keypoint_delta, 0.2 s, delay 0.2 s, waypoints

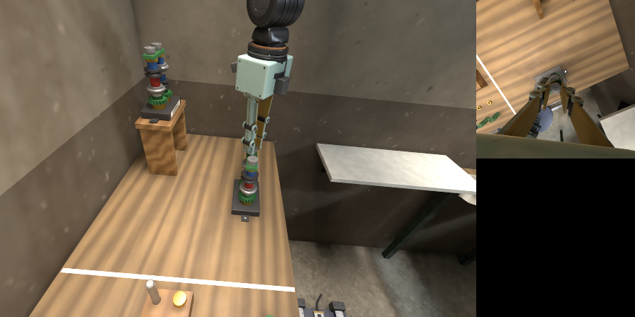R 73 352 520, 0 100 0, 60 0 80, 27. Base. Camera 566, 5 62 78, 100 -8 0

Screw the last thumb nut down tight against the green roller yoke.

R500500499496500530505500472 B500500500
